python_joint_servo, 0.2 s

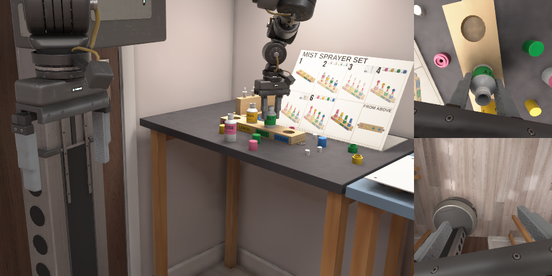R joints -48 125 24 114 -54 9 139, 432 -463 231, 0 0 -100, 0 -100 0, 110. L joints 82 13 119 111 67 -17 108, 297 537 71, 0 -1 -100, -64 -77 1, 36. Torso joints 880. Base. Camera 880 -860 447, -49 82 -29, 86 51 1
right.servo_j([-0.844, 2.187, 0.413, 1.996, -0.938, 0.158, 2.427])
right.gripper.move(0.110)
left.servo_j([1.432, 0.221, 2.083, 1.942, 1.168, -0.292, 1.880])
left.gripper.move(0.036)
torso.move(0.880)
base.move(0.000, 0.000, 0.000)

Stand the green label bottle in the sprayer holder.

right.servo_j([-0.844, 2.188, 0.413, 1.997, -0.938, 0.158, 2.429])
left.servo_j([1.415, 0.222, 2.097, 1.923, 1.159, -0.305, 1.897])
left.gripper.move(0.000)
